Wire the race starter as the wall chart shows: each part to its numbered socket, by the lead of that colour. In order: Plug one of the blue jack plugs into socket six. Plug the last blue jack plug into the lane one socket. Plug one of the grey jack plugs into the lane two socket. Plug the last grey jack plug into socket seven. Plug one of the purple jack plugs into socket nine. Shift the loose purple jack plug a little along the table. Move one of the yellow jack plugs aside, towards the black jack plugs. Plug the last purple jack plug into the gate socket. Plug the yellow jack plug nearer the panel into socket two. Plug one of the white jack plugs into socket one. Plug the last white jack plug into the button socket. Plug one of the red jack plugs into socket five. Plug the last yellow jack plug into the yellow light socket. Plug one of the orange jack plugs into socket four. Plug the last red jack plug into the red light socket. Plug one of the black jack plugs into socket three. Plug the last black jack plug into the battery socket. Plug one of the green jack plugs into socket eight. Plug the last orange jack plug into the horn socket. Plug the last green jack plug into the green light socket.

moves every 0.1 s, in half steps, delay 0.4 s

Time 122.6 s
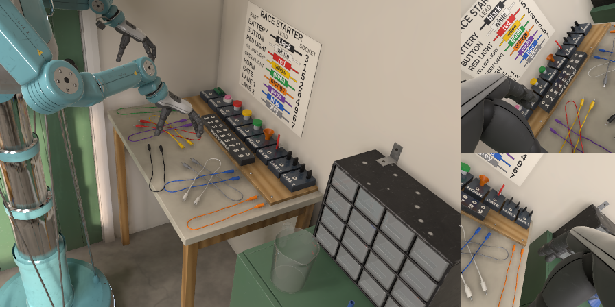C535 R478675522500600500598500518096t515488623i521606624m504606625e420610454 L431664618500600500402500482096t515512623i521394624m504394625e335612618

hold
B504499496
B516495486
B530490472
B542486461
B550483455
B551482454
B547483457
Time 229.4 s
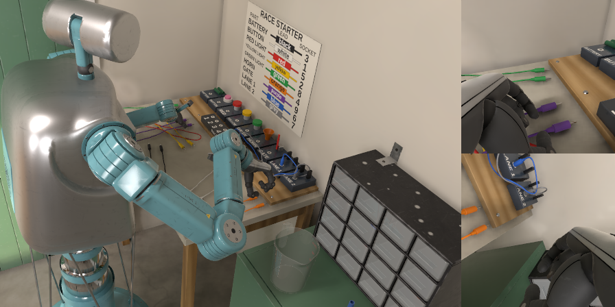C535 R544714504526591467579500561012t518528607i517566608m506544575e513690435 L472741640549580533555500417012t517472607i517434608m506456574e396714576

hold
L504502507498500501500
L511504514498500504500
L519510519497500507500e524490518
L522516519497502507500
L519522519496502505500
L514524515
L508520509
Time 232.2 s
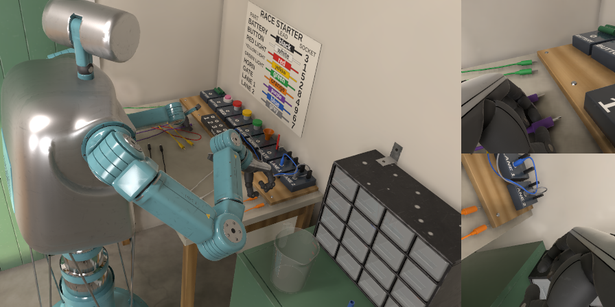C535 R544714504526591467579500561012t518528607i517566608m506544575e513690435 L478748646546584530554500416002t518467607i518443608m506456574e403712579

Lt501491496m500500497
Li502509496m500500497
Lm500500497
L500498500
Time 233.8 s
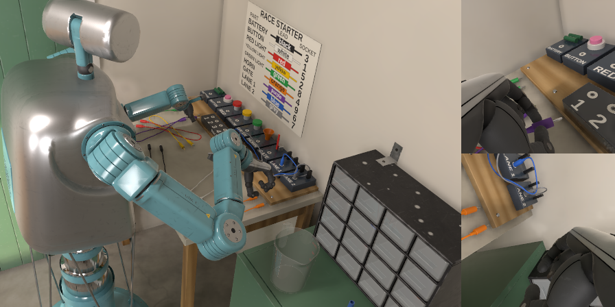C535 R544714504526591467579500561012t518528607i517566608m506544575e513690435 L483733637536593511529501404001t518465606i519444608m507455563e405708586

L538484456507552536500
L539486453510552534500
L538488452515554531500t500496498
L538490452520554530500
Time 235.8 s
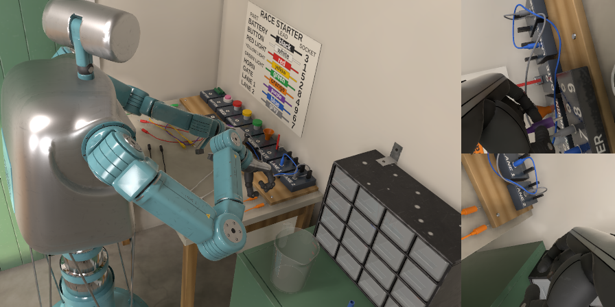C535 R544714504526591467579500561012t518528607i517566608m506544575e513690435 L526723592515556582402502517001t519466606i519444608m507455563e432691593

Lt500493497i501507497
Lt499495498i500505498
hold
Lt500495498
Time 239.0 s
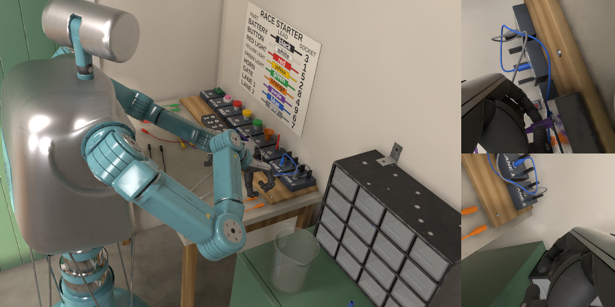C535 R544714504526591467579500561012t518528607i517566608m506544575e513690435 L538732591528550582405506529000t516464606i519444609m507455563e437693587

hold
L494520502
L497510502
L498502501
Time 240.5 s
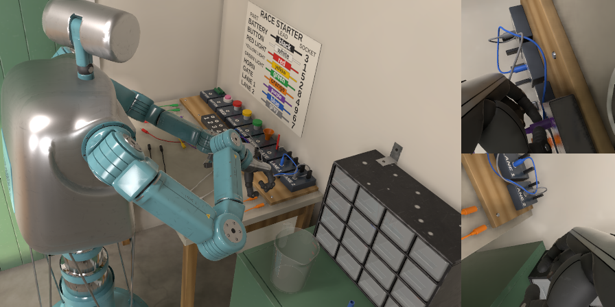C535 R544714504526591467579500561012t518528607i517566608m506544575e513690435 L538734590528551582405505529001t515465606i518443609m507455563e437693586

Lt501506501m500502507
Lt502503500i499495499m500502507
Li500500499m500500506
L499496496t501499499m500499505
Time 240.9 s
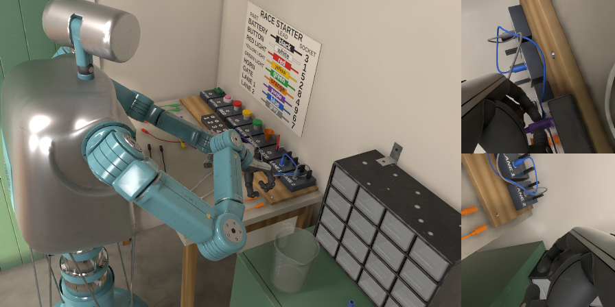C535 R544714504526591467579500561012t518528607i517566608m506544575e513690435 L538734591527551582404505529006t515468607i518440609m507455563e437694586

L497494492i500501500
L495484484e502494506
L492472477
L493454478
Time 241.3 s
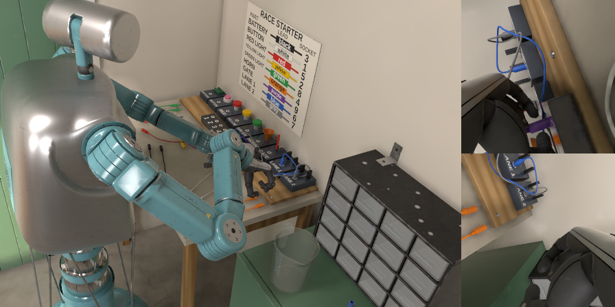C535 R544714504526591467579500561012t518528607i517566608m506544575e513690435 L538734591527551582404505529013t517473607i517433608m507457572e437694586

L495440482
L494438494494490502500
L489450509486472504500
L481464519477458505500
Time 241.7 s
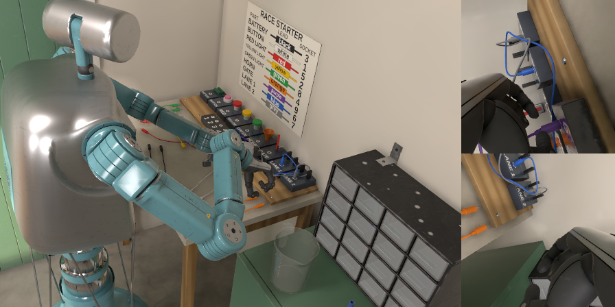C535 R544714504526591467579500561012t518528607i517566608m506544575e513690435 L537729587528551582405505529012t517472606i517434608m507456574e437693587

L471478526471448502500
L465486535467444500500e517494486
L461492540467444497500e512494492
L458492542470444494500
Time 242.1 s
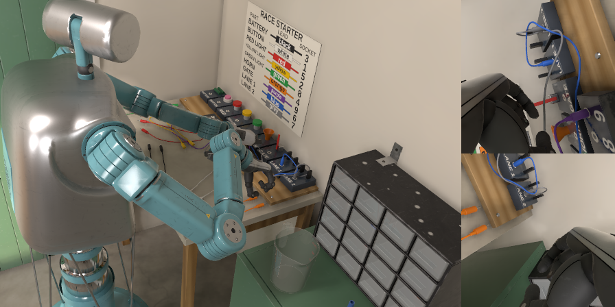C535 R544714504526591467579500561012t518528607i517566608m506544575e513690435 L534718587516557581401505516012t517472606i517434608m507456574e439690588

L455494544470444491500
L453496545471444488500
L450500547471442485500
L448500548474442481500
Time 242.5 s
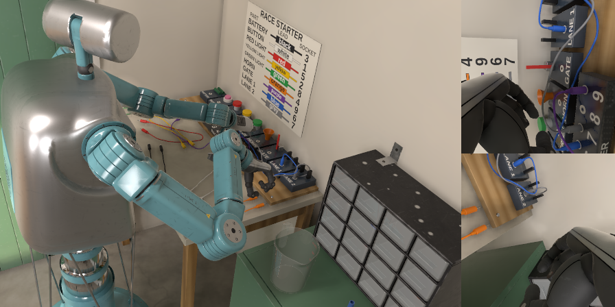C535 R544714504526591467579500561012t518528607i517566608m506544575e513690435 L525716594486575564403504474012t517472606i517434608m507456574e442689585

L448502548477444479500
L445502548480444477500
L442504550483444473500
L441506548484444472500e457522514
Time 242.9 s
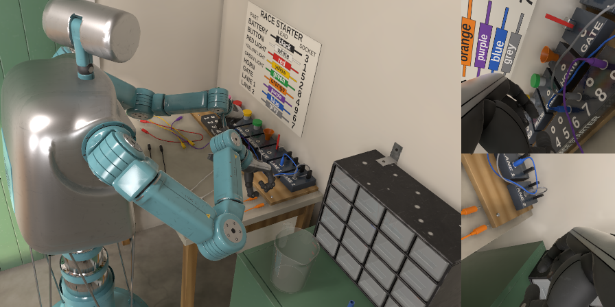C535 R544714504526591467579500561012t518528607i517566608m506544575e513690435 L514716603473589536424503435012t517472606i517434608m507456574e440691585

L441508548488444470500
L441510548492444469500
L440512546495446470500
L440514546498446468500
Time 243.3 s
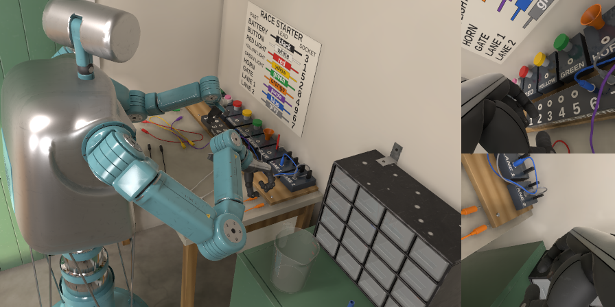C535 R544714504526591467579500561012t518528607i517566608m506544575e513690435 L502717612481598511458502409012t517472606i517434608m507456574e434695587

L440516546501444468500
L438518545505444468500
L440520544508444468500
L440522544512444471500e459524481
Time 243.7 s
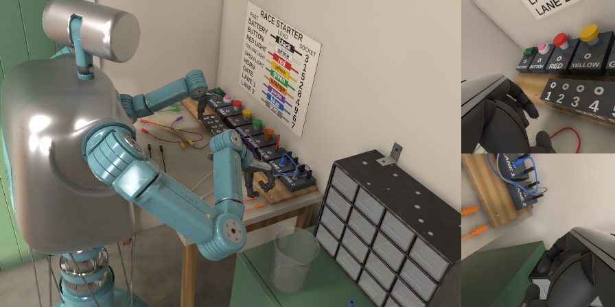C535 R544714504526591467579500561012t518528607i517566608m506544575e513690435 L490719622502600501499501400012t517472606i517434608m507456574e424700588

L442526543516444473500e463520479
L445532543519444474500e469520475
L447538544521444474500
L452546543522450479500
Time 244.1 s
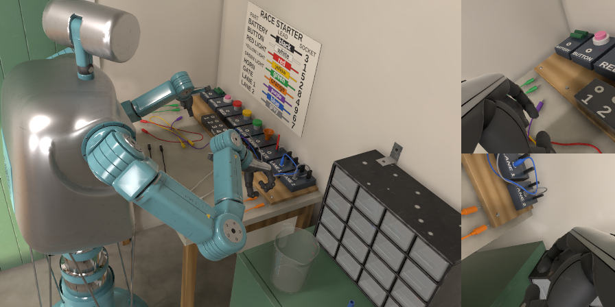C535 R544714504526591467579500561012t518528607i517566608m506544575e513690435 L478723632525596511540500408012t517472606i517434608m507456574e414707585

L461556542519460485500
L472554535513474491500
L487544520
L497528509
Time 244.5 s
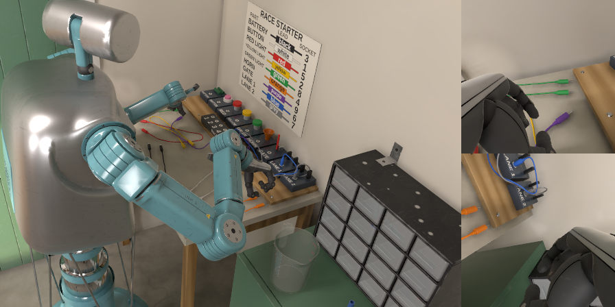C535 R544714504526591467579500561012t518528607i517566608m506544575e513690435 L466730643533587536574500433012t517472606i517434608m507456574e407711579

L499512503
hold
L500500500
hold
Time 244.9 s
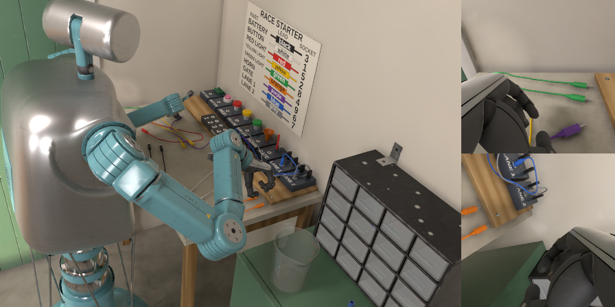C535 R544714504526591467579500561012t518528607i517566608m506544575e513690435 L461740650531582548584500445012t517472606i517434608m507456574e405713576

L503500505
L508502512
L515506519502500499500
L520512527503500498500
L522518531
L520524527
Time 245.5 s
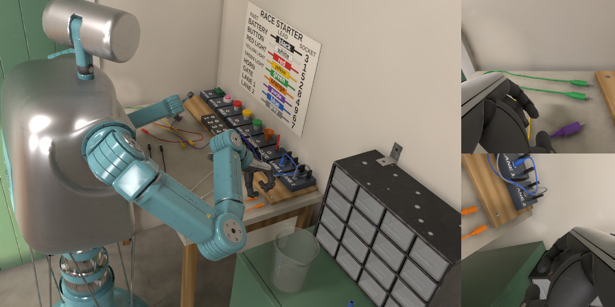C535 R544714504526591467579500561012t518528607i517566608m506544575e513690435 L461741650531582548584500445012t517472606i517434608m507456574e406713576

L515524519502502499500
L508518512
L502514503
L500512500e499498506
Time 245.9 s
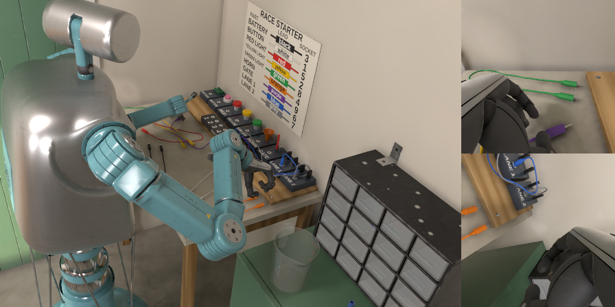C535 R544714504526591467579500561012t518528607i517566608m506544575e513690435 L465743656532581549584500445012t517472606i517434608m507456574e410711579

L500510500
hold
hold
Lt500498500i500503500
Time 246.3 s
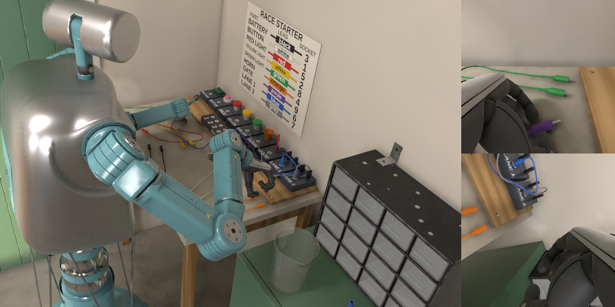C535 R544714504526591467579500561012t518528607i517566608m506544575e513690435 L467748659533581550583500445012t517472606i517434608m507456574e412710580

Lt500496500i500505500
hold
Lt500497500i501505500
Li501505500
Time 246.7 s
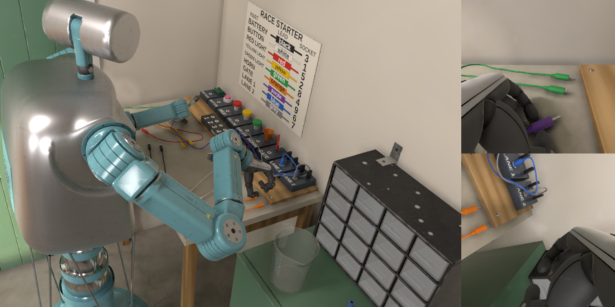C535 R544714504526591467579500561012t518528607i517566608m506544575e513690435 L467748658533580550583500444012t517472606i517434608m507456574e412710580

Lt500498500i501505500
Lt500498500i501505500
Lt500497500i500503500
Lt500499499i500501499
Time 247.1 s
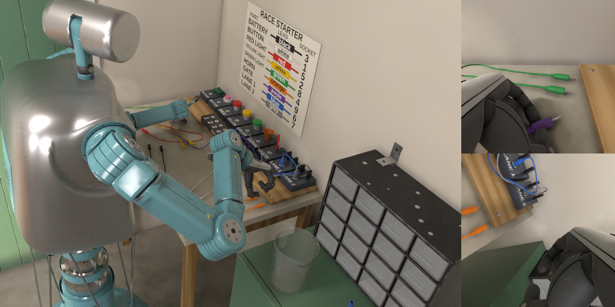C535 R544714504526591467579500561012t518528607i517566608m506544575e513690435 L467748659533580550583500444006t518468606i518439608m507456574e412710580

Lt500496498i500504497m500500497
Lt500493496i501507495
Li501508496m500500497
Lm500500497
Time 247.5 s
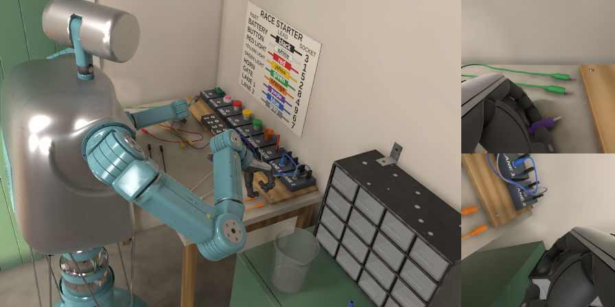C535 R544714504526591467579500561012t518528607i517566608m506544575e513690435 L467748659533580550583500444002t518467606i519443608m507456574e412710580

Lt500495498i501507497m500500497
Lt501494498m500500497
Lt501493497i502508496m500500497
Lt501492496i502509495m500500497
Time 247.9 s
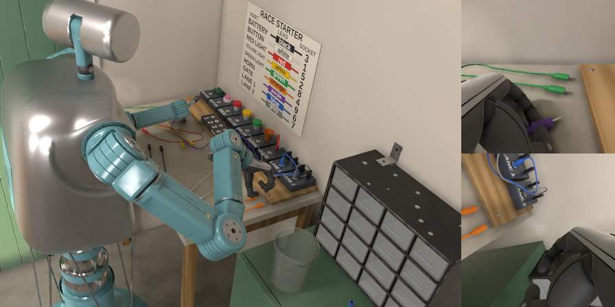C535 R544714504526591467579500561012t518528607i517566608m506544575e513690435 L467749659533581549583500444000t518465605i519444607m507456571e412710580

L502500499t501491496i502510495m500500497
L502496496m500500497
L505488492t501493497i501509496m500499498
L509474485t501495498i500506497m500499498
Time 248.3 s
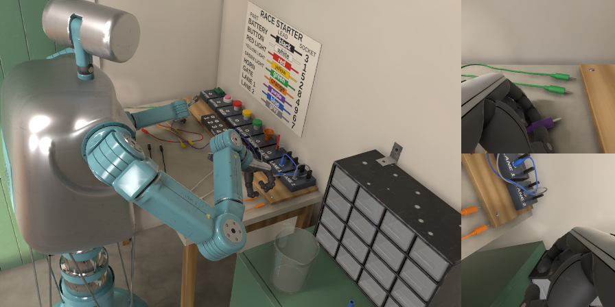C535 R544714504526591467579500561012t518528607i517566608m506544575e513690435 L467749659533581549583500444000t518465606i519444608m507456567e412710580

L514462474500502500500t500496498i499505497
L518456462493516504500
L522452453488532510500
L526454448483546518500t501496498i501505497
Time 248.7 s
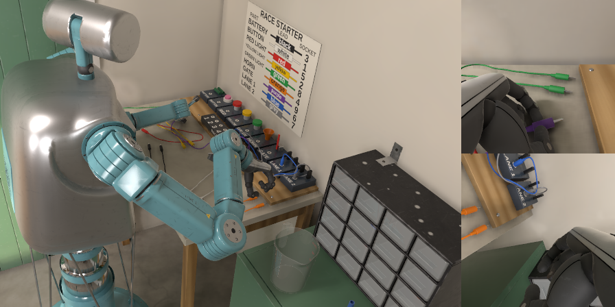C535 R544714504526591467579500561012t518528607i517566608m506544575e513690435 L468748658533581549583500444000t518465606i520444608m507456564e412710580

L527460446481556522500t501495498i501506497e477496520
L527468446480560525500t501494497i501507496e479492526
L527474446484562527500t501493496i502508495e487488528
L528476448487562528500t501492496i502509495
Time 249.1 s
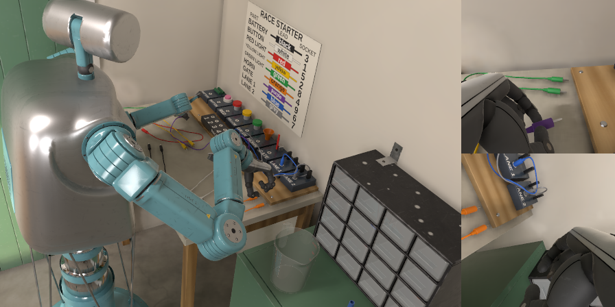C535 R544714504526591467579500561012t518528607i517566608m506544575e513690435 L472738649535584542576500435001t517465606i519444608m507455562e411711578

L528478448491562530500t501491495i502510494
L527482446494562530500t501491496
L527484446496562531500
L529484445501562531500
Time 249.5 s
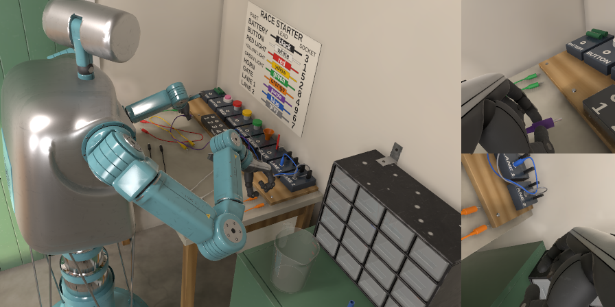C535 R544714504526591467579500561012t518528607i517566608m506544575e513690435 L477731637531594515541501409001t518465606i519444608m507455562e407710583

L529486445505562530500
L529488445509560528500t501494497i501507496e517480522
L528490444511560528500t501495498i501506497
L525492443515560526500t501496498i501505497
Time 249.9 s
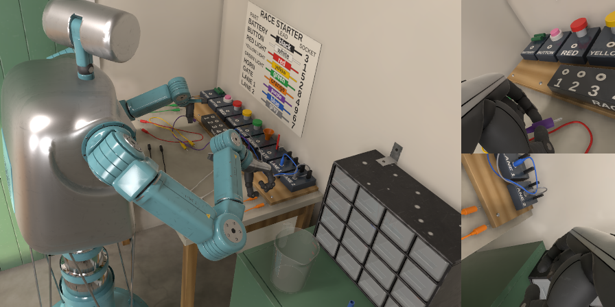C535 R544714504526591467579500561012t518528607i517566608m506544575e513690435 L483727624512599500495501400001t518465606i519444608m507455562e408706588

L526492440516562525500
L526492440520562523500
L524494441522560519500
L523496440524560515500
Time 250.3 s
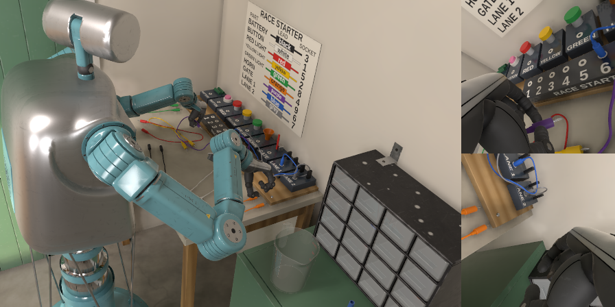C535 R544714504526591467579500561012t518528607i517566608m506544575e513690435 L488725613490599506451501413001t518465606i519444608m507455562e412702592

L522496438528562513500
L520498439528562510500
L520498439528560506500t500495498
L518500440528560503500t500496498
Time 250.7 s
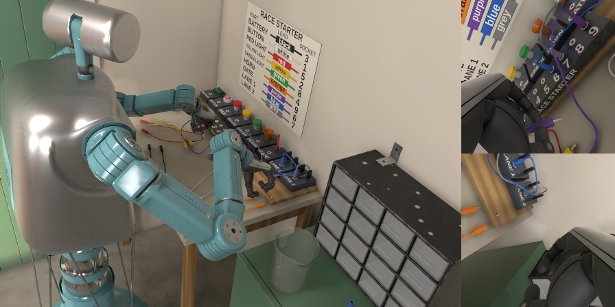C535 R544714504526591467579500561012t518528607i517566608m506544575e513690435 L493723600481594529417500444001t518466606i519444608m507455562e415700594

L517500439531562499500e495488515
L519500438530562495500t501495498i501506497
L521500436529560493500t501496498i501505497
L522502435523552492500
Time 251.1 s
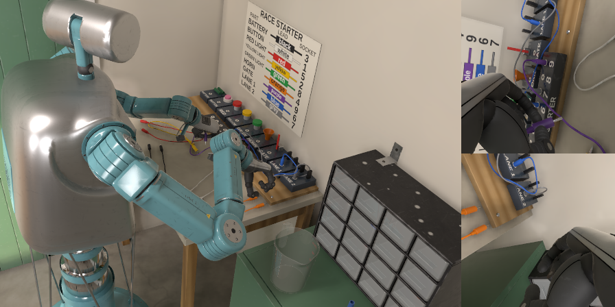C535 R544714504526591467579500561012t518528607i517566608m506544575e513690435 L498722588494584554401500488001t518466606i519444608m507455562e416699595

L523502437518542491500
L521500448508524495500
L516500466
L508500483500500500500t500496499
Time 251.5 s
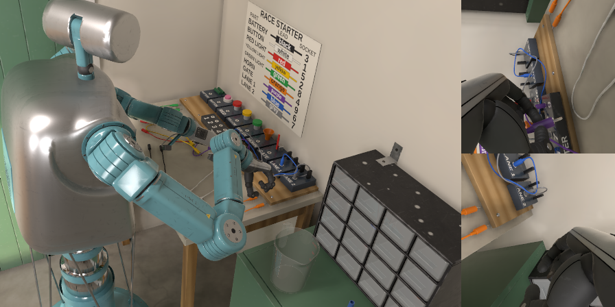C535 R544714504526591467579500561012t518528607i517566608m506544575e513690435 L503721575524569568406500533001t518466606i519444608m507455562e415697597

L502500496500500500500
L500500500
hold
hold
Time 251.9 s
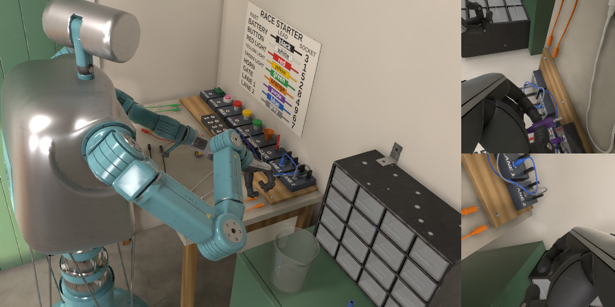C535 R544714504526591467579500561012t518528607i517566608m506544575e513690435 L509721564540562567414500551001t518466606i519444608m507455562e418698595

hold
L502494511
L504488524500498500500
L506484546497492502500
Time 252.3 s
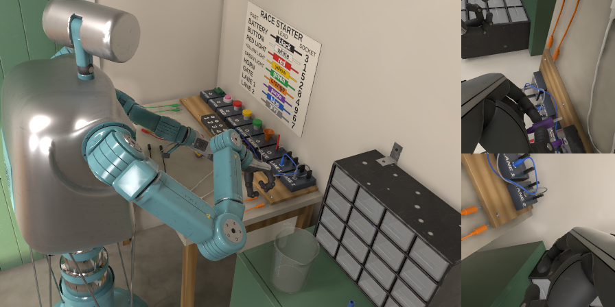C535 R544714504526591467579500561012t518528607i517566608m506544575e513690435 L509721563540562567414500551001t518466606i519444608m507455562e419698595

L504480564493482504500e497476525
L499482575485464507500
L494486575478446507500
L491490570473438506500t501495498
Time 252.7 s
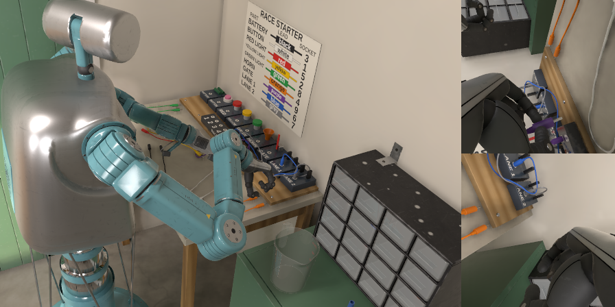C535 R544714504526591467579500561012t518528607i517566608m506544575e513690435 L509720566540562568414500551001t518466606i519444608m507455562e418697596

L489494567472436504500t501494497i501506496
L486498566472436501500t501493497i502507496
L482500564475438497500t501492496i502508495
L481502562475438495500i502509495
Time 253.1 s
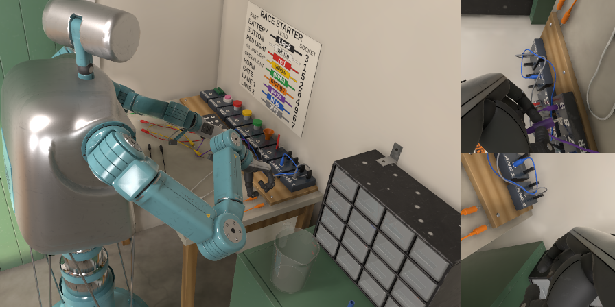C535 R544714504526591467579500561012t518528607i517566608m506544575e513690435 L508717581520570568404501527001t518466606i519444608m507455562e419694598

L480504561476438492500t501491495i501510494e507500496
L479504559475438488500t501492496i500508495
L477506560477436484500t501493497i500507496
L474508560479436483500t501496499i501504498
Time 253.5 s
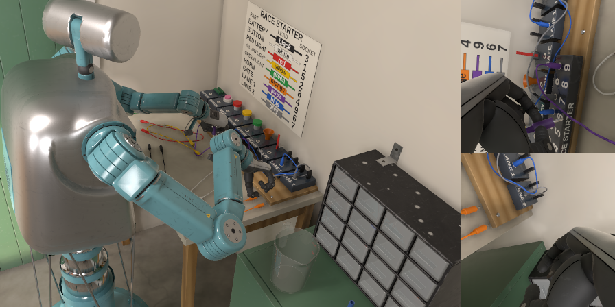C535 R544714504526591467579500561012t518528607i517566608m506544575e513690435 L504717595489584553402500480001t518466606i520444608m507455562e423695595

L473508558482438480500
L472512556486438478500
L471514555487438477500
L470514553491438475500
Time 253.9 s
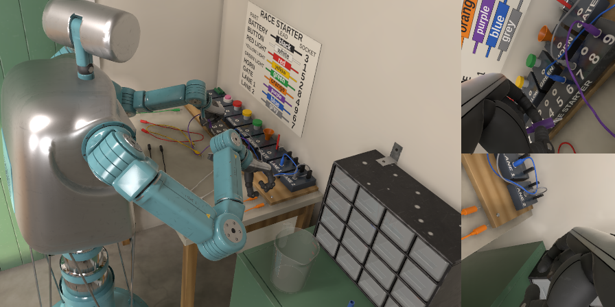C535 R544714504526591467579500561012t518528607i517566608m506544575e513690435 L499718607478593528422500437001t518466606i519444608m507455562e423696594

L469516551494438476500
L471518550497438473500e487512494
L470518548500438474500t501495498i501506497
L468522547504438473500t501494497i501506496
